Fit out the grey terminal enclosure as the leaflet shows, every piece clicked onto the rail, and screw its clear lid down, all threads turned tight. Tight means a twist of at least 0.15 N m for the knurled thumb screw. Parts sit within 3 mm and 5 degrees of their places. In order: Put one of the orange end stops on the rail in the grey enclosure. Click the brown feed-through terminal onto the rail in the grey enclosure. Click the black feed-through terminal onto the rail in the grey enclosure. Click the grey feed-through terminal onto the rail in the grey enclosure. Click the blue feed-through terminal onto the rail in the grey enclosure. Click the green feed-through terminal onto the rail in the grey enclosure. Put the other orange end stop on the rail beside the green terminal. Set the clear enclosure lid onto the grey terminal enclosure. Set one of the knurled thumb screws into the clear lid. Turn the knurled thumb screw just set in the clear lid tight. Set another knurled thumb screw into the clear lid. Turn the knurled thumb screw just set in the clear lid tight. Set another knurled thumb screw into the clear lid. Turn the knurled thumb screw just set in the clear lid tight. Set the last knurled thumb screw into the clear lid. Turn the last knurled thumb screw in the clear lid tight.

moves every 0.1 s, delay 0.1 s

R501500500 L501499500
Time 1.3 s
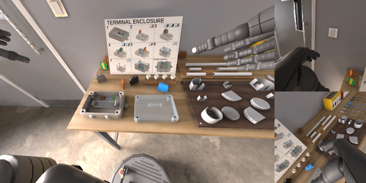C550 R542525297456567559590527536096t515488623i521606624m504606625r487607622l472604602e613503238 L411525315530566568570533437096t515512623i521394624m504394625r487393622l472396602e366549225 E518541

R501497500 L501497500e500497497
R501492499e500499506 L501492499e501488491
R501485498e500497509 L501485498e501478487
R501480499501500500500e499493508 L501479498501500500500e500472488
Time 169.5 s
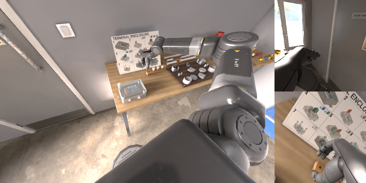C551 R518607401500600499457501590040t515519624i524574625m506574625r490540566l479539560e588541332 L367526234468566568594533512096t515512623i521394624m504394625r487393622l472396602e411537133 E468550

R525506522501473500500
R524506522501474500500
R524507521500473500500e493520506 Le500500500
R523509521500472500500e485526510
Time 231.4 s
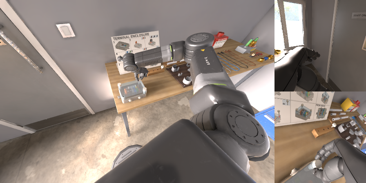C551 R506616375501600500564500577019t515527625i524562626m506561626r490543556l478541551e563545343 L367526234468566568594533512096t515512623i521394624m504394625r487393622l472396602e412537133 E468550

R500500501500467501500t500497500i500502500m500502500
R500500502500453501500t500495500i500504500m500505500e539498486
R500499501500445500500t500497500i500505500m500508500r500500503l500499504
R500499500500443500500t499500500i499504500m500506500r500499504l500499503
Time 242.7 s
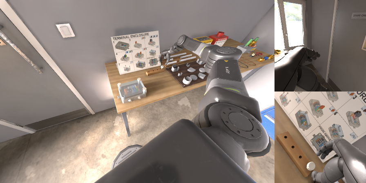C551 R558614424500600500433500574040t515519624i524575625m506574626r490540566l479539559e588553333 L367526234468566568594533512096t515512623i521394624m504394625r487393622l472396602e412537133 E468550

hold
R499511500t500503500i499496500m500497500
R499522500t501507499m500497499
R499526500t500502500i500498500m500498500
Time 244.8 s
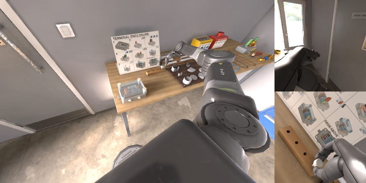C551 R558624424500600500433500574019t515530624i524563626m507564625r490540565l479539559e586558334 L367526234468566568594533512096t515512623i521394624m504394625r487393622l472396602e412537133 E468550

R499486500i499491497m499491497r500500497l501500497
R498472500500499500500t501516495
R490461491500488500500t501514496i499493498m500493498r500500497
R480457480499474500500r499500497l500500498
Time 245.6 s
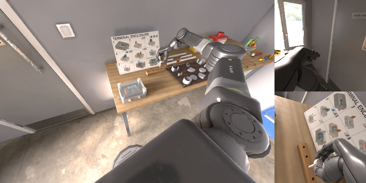C551 R547604413500600500406500534017t515531624i524563625m506563625r490540558l479539553e588551333 L367526234468566568594533512096t515512623i521394624m504394625r487393622l472396602e412537133 E468550

R457487455499450500500r499501499l500501499e482497510
R456490454499450501500e479497512
R456494454499450501500e476498512
R455497453499450500500i499491497r500501499l500501499e472498513
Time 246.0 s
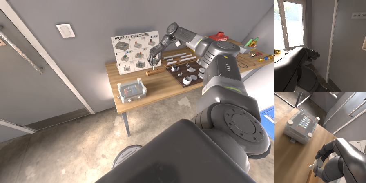C551 R531598394500600501406501466017t515531624i524563625m506563625r490541557l479541552e582549336 L367526234468566568594533512096t515512623i521394624m504394625r487393622l472396602e412537133 E468550

R455499453499450500500e469498513
R456500454499451500500e465499513
R456500453499450500500e461499513
R456500453499451500500e460498510
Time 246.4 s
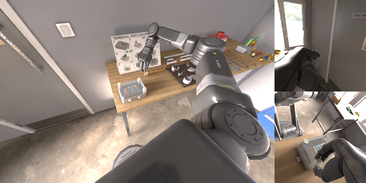C551 R513597375500600501451501413017t515531624i524562625m506563625r490542556l478542551e571548341 L367526234468566568594533512096t515512623i521394624m504394625r487393622l472396602e412537133 E468550

R457503453499451500500e456498509
R458503455499452500500e452496507
R459506455499452500500e449486504
R459507456499453500500e446477498
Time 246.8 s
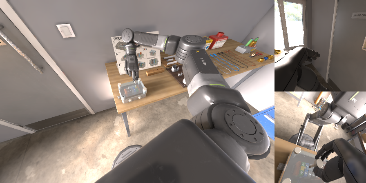C551 R495598356500600500519500402017t515531624i524562625m506563625r490542556l478542551e553547345 L367526234468566568594533512096t515512623i521394624m504394625r487393622l472396602e412537133 E468550

R463506460500457500500e447477495
R470508466500464500500e455490494
R482504480499478501500e473498496
R494503493499491500500
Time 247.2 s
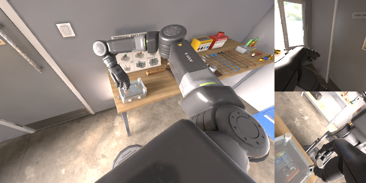C551 R480601339500600501572500431017t515531624i524562625m506563625r490542556l478542551e533539344 L367526234468566568594533512096t515512623i521394624m504394625r487393622l472396602e412537133 E468550

R501500501
hold
hold
hold
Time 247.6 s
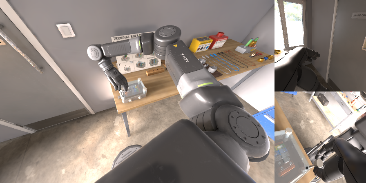C551 R478602337501600500578499437017t515531624i524562625m506563625r490542556l478542551e530540343 L367526234468566568594533512096t515512623i521394624m504394625r487393622l472396602e412537133 E468550

R500503502496500499500
R500507504494500498500t502515495r500501500
R501509504495500499500
R501508503
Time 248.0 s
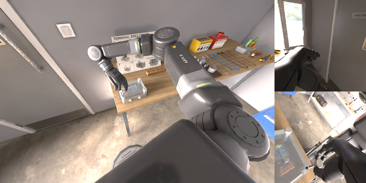C551 R478603337502600495578496437017t515531624i524562625m506563625r490542556l478542551e529542344 L367526234468566568594533512096t515512623i521394624m504394625r487393622l472396602e412537133 E468550

R501508502t502514496i498493498
R500510500
R500514500501500500500
R501517500502500501500m500493497
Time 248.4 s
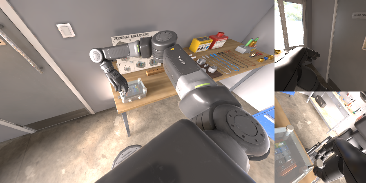C551 R478607338502600494578494437017t515530624i524562625m506563625r490543556l478542551e528545343 L367526234468566568594533512096t515512623i521394624m504394625r487393622l472396602e412537133 E468550

R501516500503500501500e502502500
R501514500504500502500
R500509500504500502500
R501507500502502501500
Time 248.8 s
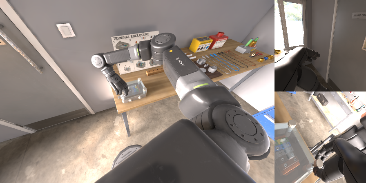C551 R478614338501600498578498437017t516530624i523562625m506563625r490543556l478542551e528546344 L367526234468566568594533512096t515512623i521394624m504394625r487393622l472396602e412537133 E468550

R501504501501510500500
R501501501500520500500
R501500501500535500500e519504504
R501501501500548501500
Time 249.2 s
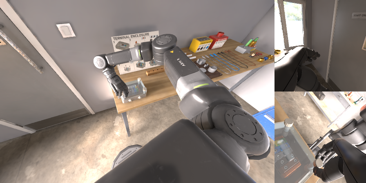C551 R478616338500600500568500427017t516530624i524563626m506562625r490543556l478542551e531548344 L367526234468566568594533512096t515512623i521394624m504394625r487393622l472396602e412537133 E468550

R501500501500554501500e539501504
R501500501500554500500
R501500501500555500500e548497499
R501500500500555501500
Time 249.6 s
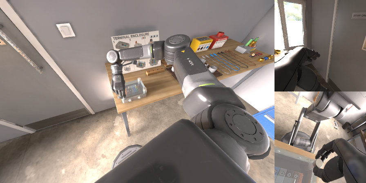C551 R478616338500600500503500400017t516530624i524563625m506562625r490543556l478542551e545548346 L367526234468566568594533512096t515512623i521394624m504394625r487393622l472396602e412537133 E468550

R501500500500555501500e551494493
R501500500500554500500t500514496m500495498
R501500500500551500500e538488489
R501500500500547500500
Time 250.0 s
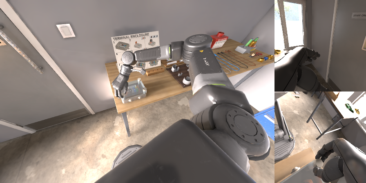C551 R478616338501600500432501427017t515530624i523563625m506562625r490543556l478542551e564546343 L367526234468566568594533512096t515512623i521394624m504394625r487393622l472396602e412537133 E468550

R500500500500542501500e520479491
R500500500500536501500
R500500500500530500500e505484496
R500500500499526499500e504498498
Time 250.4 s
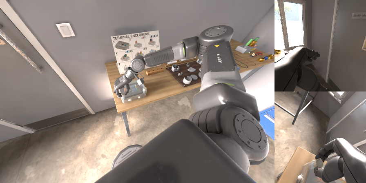C551 R479615337500600500402500479017t513530624i523562625m506563625r490543556l478542551e573538340 L367525234468566568594533512096t515512623i521394624m504394625r487393622l472396602e412537133 E468550

R500500500499525500500t504514497m500493498e505507499
R500500500500526500500
R500500500500529499500
R500501500500534499500
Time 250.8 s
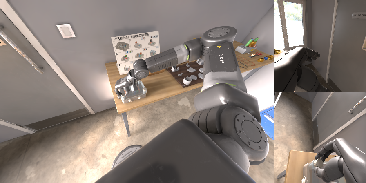C551 R479616337500600500401500516017t513530624i523562625m506563625r490543556l478542551e575540339 L367527234468566568594533512096t515512623i521394624m504394625r487393622l472396602e412537133 E468550

R499501500500541499500
R499500500501547499500t505514496m500492497
R499500501501552500500e460509512
R499500501500554500500
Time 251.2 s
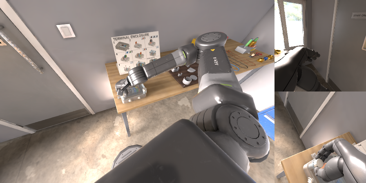C551 R478616337500600499424500565017t513531624i523563625m506563625r490543556l478542551e570544341 L367527234468566568594533512096t515512623i521394624m504394625r487393622l472396602e412537133 E468550

R499500501500555499500e441503510
R499500501500556499500e437500506
R499500501500556498500
R499500500500553498500e448499499
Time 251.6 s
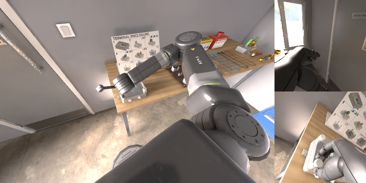C551 R478616337499600499491501600017t514530625i523563625m506563625r490543556l478542551e550545345 L367526234468566568594533512096t515512623i521394624m504394625r487393622l472396602e412537133 E468550

R499500500500536499500
hold
R500499500500504499500
Re495496499
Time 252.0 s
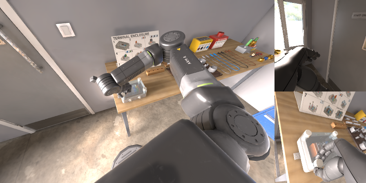C551 R478615337499600500541500591017t514531624i523563625m506563625r490543556l478542551e537545345 L367526234468566568594533512096t515512623i521394624m504394625r487393622l472396602e412537133 E468550

hold
hold
hold
R500498501499498500500t503508498i499495499m500496499
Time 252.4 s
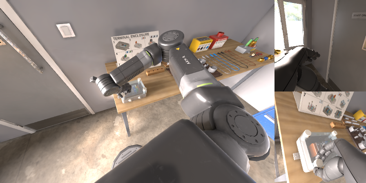C551 R478616337500600500542500591017t515531624i524563626m506563625r490543556l478542551e535544345 L367526234468566568594533512096t515512623i521394624m504394625r487393622l472396602e412537133 E468550

R501497502499495500500t500501500i500499500m500499500
R501497502500489500500t500499500i500501500m500501500
R501498502500481500500t500499500i500501500m500502500
R501499502500466500500t500499500i500502500m500502500
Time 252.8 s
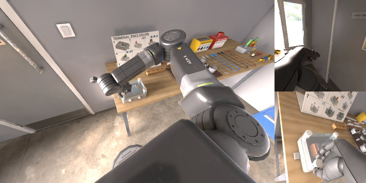C551 R478615337500600500535500594020t515529625i524564626m506564626r490543556l478542551e537544345 L367526234468566568594533512096t515512623i521394624m504394625r487393622l472396602e412537133 E468550

R501499502500453500500t500498500i500503500m500503500e540490499
R501500501500446500500t500496499i500505499m500504499r500499502l500499501
R501500501500445500500t500496499r500500504l501498505
R501501501499445500500i500502500r500499504l500499504e554495490
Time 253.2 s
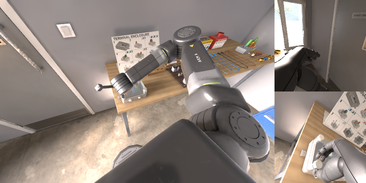C551 R478615338500600500476500597026t515526625i524567626m506567626r490543556l478541551e552541345 L367526234468566568594533512096t515512623i521394624m504394625r487393622l472396602e412537133 E468550

R500499501499445501500t500499500r500497504l500500505
R500499501500449501500t500501500r500498504l500499504
R500500501500453501500r500499505l501499504e521485491
R500500501499461501500
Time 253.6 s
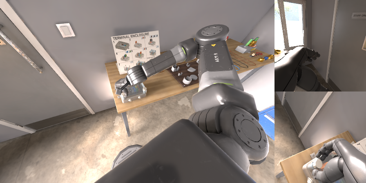C551 R478615337501600500415501553030t515524624i524569626m506569625r490540562l478540557e571538341 L367526234468566568594533512096t515512623i521394624m504394625r487393622l472396602e412537133 E468550

R499499502499469501500r500500502e495476496
R499500502500474500500r500500501l500500501e494489499
R499499502501475500500e501506501
R500499501500475500500e506523503
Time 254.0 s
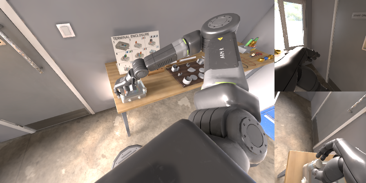C551 R478615338500600500400500508029t515525624i524569626m506569625r490540565l479539559e571531339 L367526234468566568594533512096t515512623i521394624m504394625r487393622l472396602e412537133 E468550

R501500501499470500500e505536505
R501500501499465500500e499537506
R500501500499459501500
R500501500500452501500
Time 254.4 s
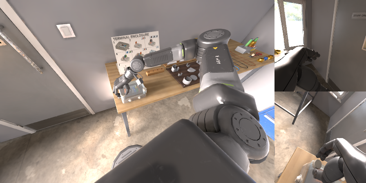C551 R478615338501600500405501468029t515525624i524569626m506569625r490540566l478539560e572543341 L367526234468566568594533512096t515512623i521394624m504394625r487393622l472396602e412537133 E468550

R499499500500447501500e465512510
R499499500500445500500
R499499500500444500500
R500500500500444500500e450503505
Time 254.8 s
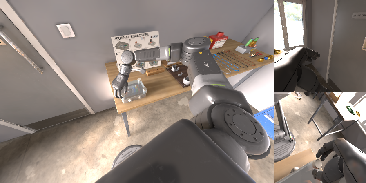C551 R478615337500600500450500414029t515525624i524569626m506569625r490540566l478539560e560550344 L367526234468566568594533512096t515512623i521394624m504394625r487393622l472396602e412537133 E468550

R501500500500445500500
R501500500501445500500e453492499
R502501501501445500500
R502500501501444499500e461491495
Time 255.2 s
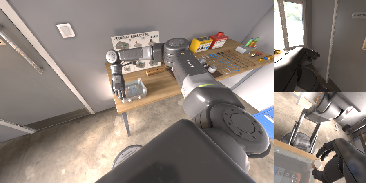C551 R478615337499600499525499403029t515525624i524569626m506569625r490540566l478539560e541550345 L367526234468566568594533512096t515512623i521394624m504394625r487393622l472396602e412537133 E468550

R502500501501454499500
R501499502501475499500
hold
hold
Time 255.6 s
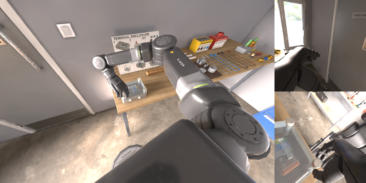C551 R479615337500600499576500435029t515525624i524569626m506569625r490540566l478539560e530548344 L367526234468566568594533512096t515512623i521394624m504394625r487393622l472396602e412537133 E468550

hold
hold
hold
hold
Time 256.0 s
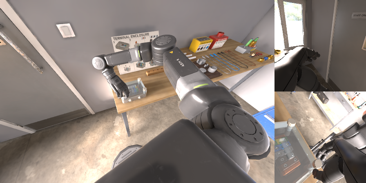C551 R479615337500600500577499436029t515525624i524569626m506569625r490540566l478539560e529548344 L367526234468566568594533512096t515512623i521394624m504394625r487393622l472396602e412537133 E468550

hold
R502500501
hold
hold
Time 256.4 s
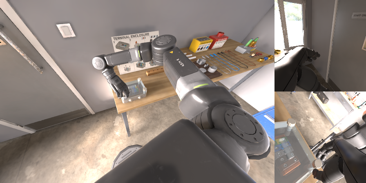C551 R479615337500600500576500436029t515525624i524569626m506569625r490540566l478539560e529548344 L367526234468566568594533512096t515512623i521394624m504394625r487393622l472396602e412537133 E468550

hold
Rt500501500i500497499m500499500
R500499500500501501500t500504500i500494499m500496500
R501499500500502501500i500495500
R501499501500503500500t500504500m500496500
R501500501500503500500t500499500i500497500m500496500
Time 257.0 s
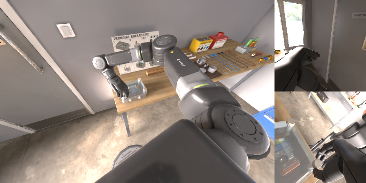C551 R479615337500600500576500435023t515527624i524564625m506566625r490540566l478539560e530548344 L367526234468566568594533512096t515512623i521394624m504394625r487393622l472396602e412537133 E468550

R501500501500504500500i500495500m500496500
R501500501500511500500i500499500m500496500
R500500501500521500500m500496500e510502502
R500500501500537500500m500496500
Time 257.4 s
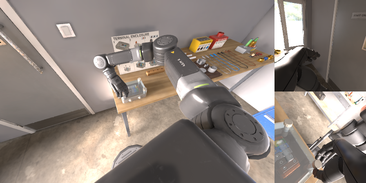C551 R479615337500600500570500428021t515526624i524562626m506562625r490540566l478539560e531548344 L367526234468566568594533512096t515512623i521394624m504394625r487393622l472396602e412537133 E468550

R500500501500550500500t500503500i500497500m500499500e532502504
R501500501500557500500t501509498i499494498m500498498r500500498l501500498
R501500502500558500500t501514497i499492498m500495497r500500497e549497500
R501500502500558501500t502514496m500494497l501500497
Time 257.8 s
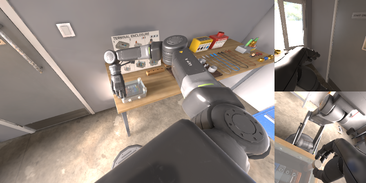C551 R479615337500600501514500401019t514527624i524562626m506561625r490540565l479539559e543549346 L367526234468566568594533512096t515512623i521394624m504394625r487393622l472396602e412537133 E468550

R500499501500559501500t503514497i499493498m500493498r500500497l501500497e553494494
R501500501500559501500i498492498r500500497
R501500501500557501500t504513497l500500498e544488489 Le500501500
R501500501500552501500m499493497r500500497l500500498
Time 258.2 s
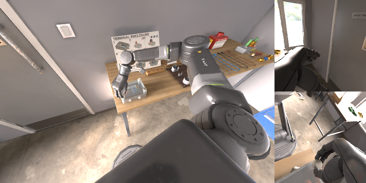C551 R478616337501600500436501423017t513529624i524561625m507561625r490540562l479539556e563548344 L367526234468566568594533512096t515512623i521394624m504394625r487393622l472396602e412537133 E468550

R501500501500547500500e521477491
R501500501500539500500r500501497l500501498e514483493 Le499501500
R501500500500534500500e510492495
R501500500500530500500e509502497
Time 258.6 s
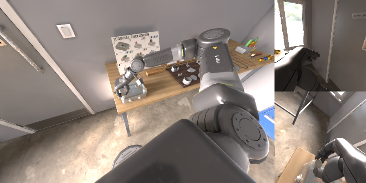C551 R478616338501600500402501479017t514529624i524561626m506560625r490540559l479540554e573540340 L367526234468566568594533512096t515512623i521394624m504394625r487393622l472396602e412537133 E468550

R501500500500528500500i499491497r499501498l500501498
R501500500500530500500
R501500500501534500500
R501500500501540499500r500502499l500501499e492518505
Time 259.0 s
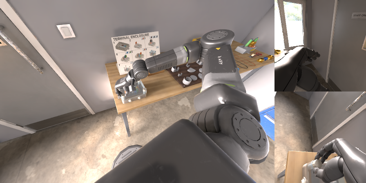C551 R478616338500600499402500522017t514529624i524561626m506560625r490541556l478541551e576542339 L367527234468566568594533512096t515512623i521394624m504394625r487393622l472396602e412537133 E468550

R501500500501546500500
R501500500501552500500
R501500500501556500500e449506513
R500500500500558499500
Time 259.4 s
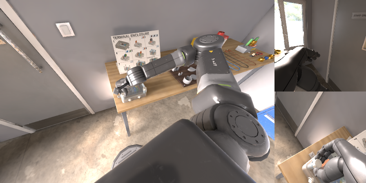C551 R479615338500600499434500575017t514529624i524561626m506560625r490543556l478542551e569547342 L367525233468566568594533513096t515512623i521394624m504394625r487393622l472396602e411537133 E468550

R500500500500558499500e439507508
R500500499500559499500e440504504
R500500499501554498500e445489500
R500499500501535498500e463484498
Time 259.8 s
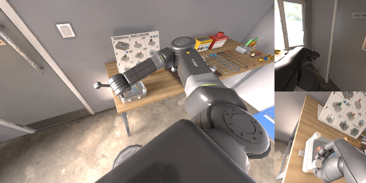C551 R479616338499600499511501599017t514529624i524561626m506560625r490543556l478542551e546550346 L367526234468566568594533512096t515512623i521394624m504394625r487393622l472396602e412537133 E468550

R500499500
hold
hold
hold
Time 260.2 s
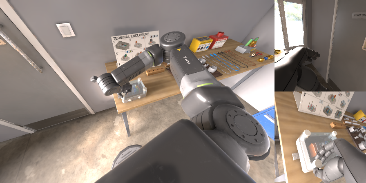C551 R479615338500600500541500591017t514529624i525561626m506560625r490543556l478542551e537545345 L367526234468566568594533512096t515512623i521394624m504394625r487393622l472396602e412537133 E468550

R500499500500499500500t502507499i499495499m500497499
R500499501500496500500t499500500i500499500m500499500
R500499501500489500500t500499500i500501500m500501500
R500500501500480500500t500498500i500501500m500502500
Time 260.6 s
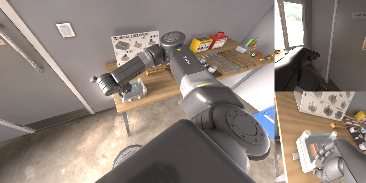C551 R479615337500600500539500592018t514528624i525562626m506560625r490543556l478542551e537545345 L367526234468566568594533512096t515512623i521394624m504394625r487393622l472396602e412537133 E468550

R500500501499466500500t500498500i500502500m500502500
R500500501499453500500t500497500i500503500m500503500e540490499
R501500501500447500500t500496499i499506499m500507499r500498504l500499503
R501499501500445501500t501499500m501507499e557492493
